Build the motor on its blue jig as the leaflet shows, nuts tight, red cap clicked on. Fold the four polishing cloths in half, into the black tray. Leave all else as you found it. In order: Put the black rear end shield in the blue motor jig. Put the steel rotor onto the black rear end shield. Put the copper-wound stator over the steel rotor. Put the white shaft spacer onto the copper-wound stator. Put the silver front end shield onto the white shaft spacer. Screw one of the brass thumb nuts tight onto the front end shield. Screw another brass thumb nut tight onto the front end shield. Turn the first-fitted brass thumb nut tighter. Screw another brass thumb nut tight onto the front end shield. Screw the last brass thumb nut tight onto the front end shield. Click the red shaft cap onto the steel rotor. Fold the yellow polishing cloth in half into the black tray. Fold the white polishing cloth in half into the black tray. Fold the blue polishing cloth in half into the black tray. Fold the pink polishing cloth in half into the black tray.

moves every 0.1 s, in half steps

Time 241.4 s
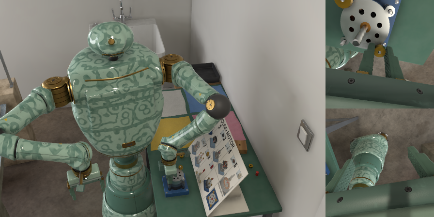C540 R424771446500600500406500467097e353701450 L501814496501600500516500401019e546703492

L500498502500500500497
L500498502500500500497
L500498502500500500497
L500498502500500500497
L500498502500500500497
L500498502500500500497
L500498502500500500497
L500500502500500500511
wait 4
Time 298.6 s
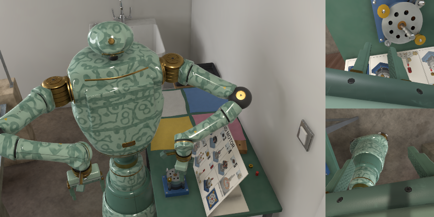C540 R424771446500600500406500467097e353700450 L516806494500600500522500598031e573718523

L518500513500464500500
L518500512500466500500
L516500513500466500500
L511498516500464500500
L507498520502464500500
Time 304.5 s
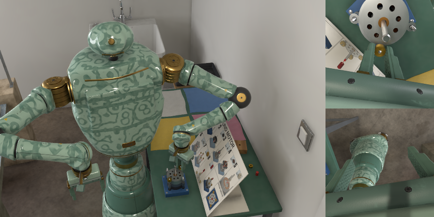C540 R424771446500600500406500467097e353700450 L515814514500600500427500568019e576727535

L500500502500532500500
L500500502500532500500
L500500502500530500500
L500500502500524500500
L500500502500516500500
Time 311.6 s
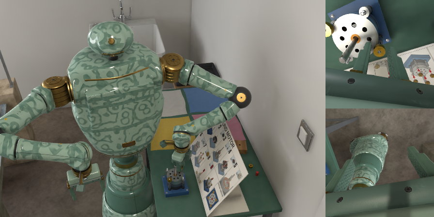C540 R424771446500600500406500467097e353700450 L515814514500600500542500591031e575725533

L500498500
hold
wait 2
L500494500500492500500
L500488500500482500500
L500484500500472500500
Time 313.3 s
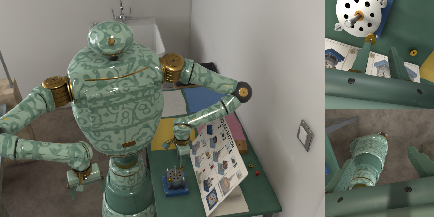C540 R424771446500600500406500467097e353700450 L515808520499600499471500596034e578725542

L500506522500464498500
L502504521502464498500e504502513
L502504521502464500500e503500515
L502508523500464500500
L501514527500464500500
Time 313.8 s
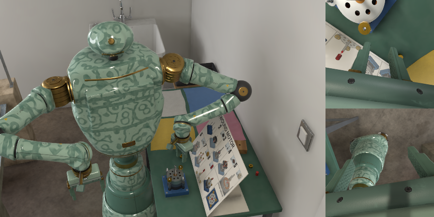C540 R424771446500600500406500467097e353700450 L516810525500600500440500580034e578726547

L500518531500464500500
L500520533500464500500
L502522533500464500500
L502524533500464500500
L502524533502464500500
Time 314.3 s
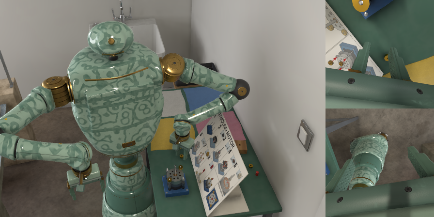C540 R424771446500600500406500467097e353700450 L516816534500600499417501556034e578730554

L502524533502464500500
L502522531500464500500
L500522533500464500503
L502522535500464500500
L501522537500464500500
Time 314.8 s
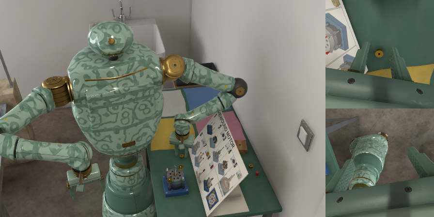C540 R424771446500600500406500467097e353700450 L517822543500600500403500525037e577732561

L503522539500464500500e497504518
L503520537500466500500
L502516531500472500500
L500512522502480500500
L500506510
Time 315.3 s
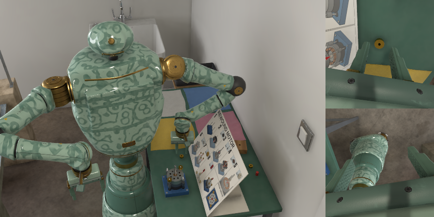C540 R424771446500600500406500467097e353700450 L518827551500600500400500497037e576733565

L499500504500498500500
L500498500
hold
hold
hold
L500506500500502500497
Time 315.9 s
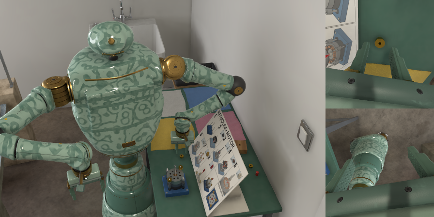C540 R424771446500600500406500467097e353700450 L518828552501600500400500496036e576733566

L500512500500506502493
L500518500500508502500
L500522500500510500500
L498522502
L500522502
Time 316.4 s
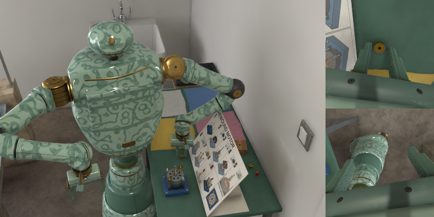C540 R424771446500600500406500467097e353700450 L517833552500600500400500502030e575736564

L500518500
L500512500
L500506500500502500500
hold
hold
hold
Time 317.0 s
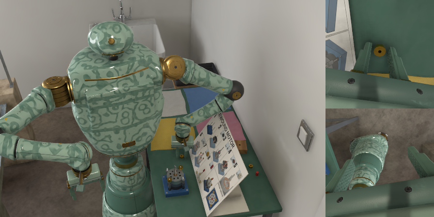C540 R424771446500600500406500467097e353700450 L518835552500600500400500503030e575738563

L500500502500500500495
hold
L500500502500500500494
hold
L500498502500500500494
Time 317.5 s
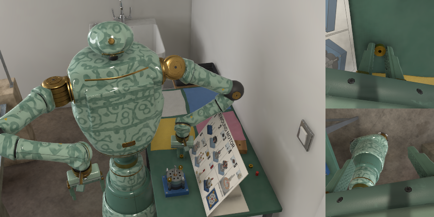C540 R424771446500600500406500467097e353700450 L518835552500600500400500503019e575738563

hold
hold
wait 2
L497486493
L497472485
L494458477
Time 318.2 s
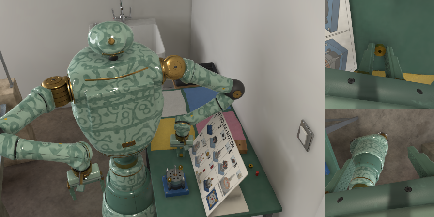C540 R424771446500600500406500467097e353700450 L517831550500600500400500503019e575736563

L493450470500502500500
L489452463500508500500
L484458456500514500500e502498466
L481462452500516500500
L479462451500518500500
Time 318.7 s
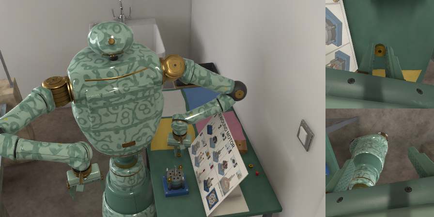C540 R424771446500600500406500467097e353700450 L513819539500600500401500513019e576734558

L479464451500518500500
L479462451500518500500
L479464451500518500500
L479466451500520500500
L475470449500522500500
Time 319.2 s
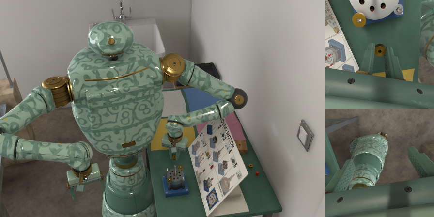C540 R424771446500600500406500467097e353700450 L507810525499600500405499531019e575735544

L473476450500524500500
L471480448498524500500
L471484450498522500500
L475490459500514500500
L483496470
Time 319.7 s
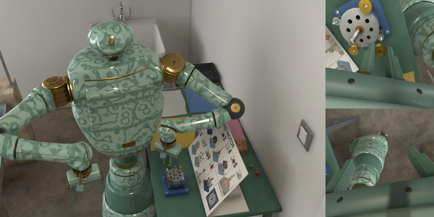C540 R424771446500600500406500467097e353700450 L499806513500600500412499547019e569736528

L492500486
hold
hold
hold
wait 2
L500502500
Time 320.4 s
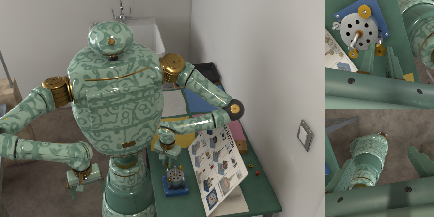C540 R424771446500600500406500467097e353700450 L499806511499600500412499547019e568736526

L500504500
L500506500
L500506500
L500506502498502500500
L500506502
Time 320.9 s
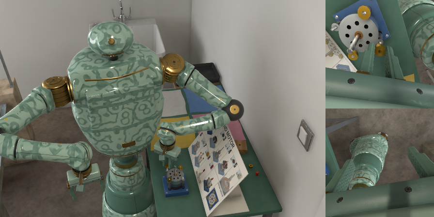C540 R424771446500600500406500467097e353700450 L499808511500600500412500548019e568737527

L500506502
L500506500
L500506500
L500506500
L500506500
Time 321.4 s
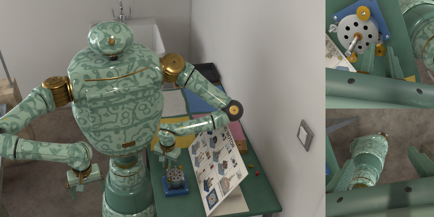C540 R424771446500600500406500467097e353700450 L499809511500600499412500548019e568738527

L500506502
L500506502
L500506500
L498506500
L498506500
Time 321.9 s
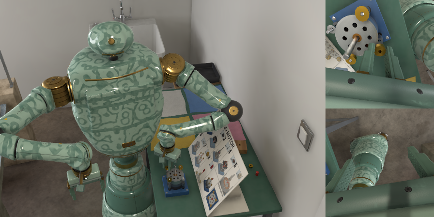C540 R424771446500600500406500467097e353700450 L499811511500600500412500548019e567739528

L500506500
L500506500e497496493
L500506500e497498493
L500504500e496500497
L500504500e498504502
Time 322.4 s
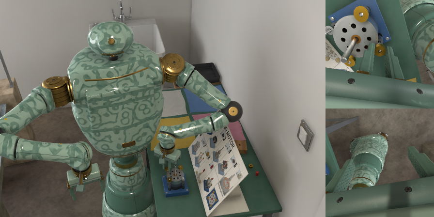C540 R424771446500600500406500467097e353700450 L499813512500600500412500548019e567739527

hold
L500500500
hold
hold
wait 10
L500500500500506500500
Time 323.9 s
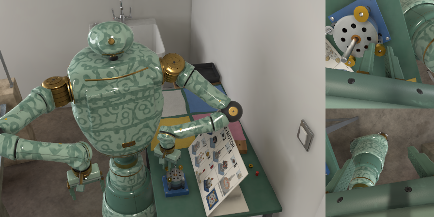C540 R424771446500600500406500467097e353700450 L499813512500600500412500548019e567739527

L500500500500518500500
L500500500500528500500
L500500500500532500500
L500500500498532500500
L500500500498530500500
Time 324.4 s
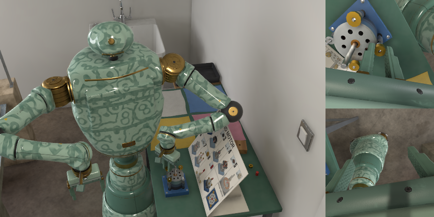C540 R424771446500600500406500467097e353700450 L499813512500600500426500567019e567738526

L500500500500530500500
L500500500500530500500
L500500500500532500500
L500500500500532500500
L500500500498530500500
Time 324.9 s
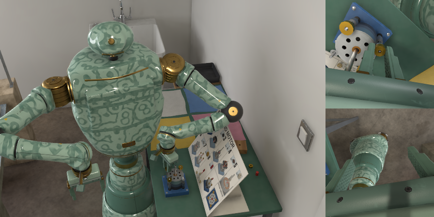C540 R424771446500600500406500467097e353700450 L499813512500600500448500586019e567736524

L500500500498530500500
L500500500500530500500
L500500500500530500500
L500500500500532500500
L500500500500532500500
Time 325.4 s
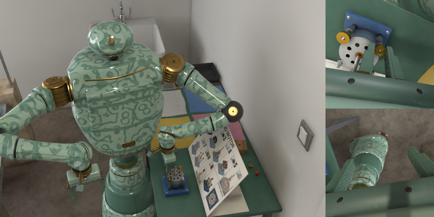C540 R424771446500600500406500467097e353700450 L499813511500600500475500597019e567735523

L500500500498530500500
L500500500500530500500
L498500500500524500500
hold
hold
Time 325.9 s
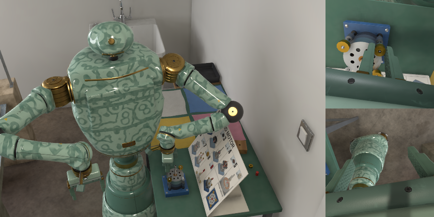C540 R424771446500600500406500467097e353700450 L499813511500600500497500600019e566734521

hold
L500500500500518500500
L498500500500550502500
L498500500498570502500
L498500500498576500500
